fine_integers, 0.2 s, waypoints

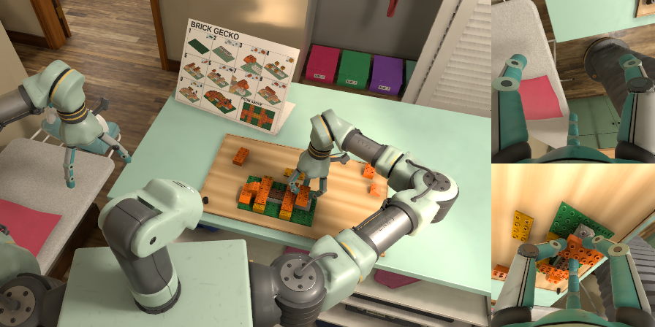R 451 -340 71, -4 11 -99, -93 35 7, 30, tips 0 -20 146, 21 13 146, -21 13 146. L 451 218 235, 0 0 -100, 0 -100 0, 142, tips 0 82 147, 71 -41 147, -71 -41 147. Base. Camera -209 -106 970, 65 -6 -76, -7 -100 2
45052,-33998,7138,-17670,25554,1707,2985,0,-1950,14573,2087,1273,14641,-2104,1318,14605,45055,21794,23474,-31399,-6,28,14210,0,8201,14657,7108,-4104,14653,-7109,-4104,14653,0,0,0

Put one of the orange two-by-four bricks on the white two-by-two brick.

45356,-33958,6492,-17562,25653,1855,1486,0,-1250,14272,311,606,13842,-322,782,13806,45080,21801,23459,-31408,-6,29,14210,0,8202,14656,7110,-4105,14652,-7110,-4105,14652,1,1,0
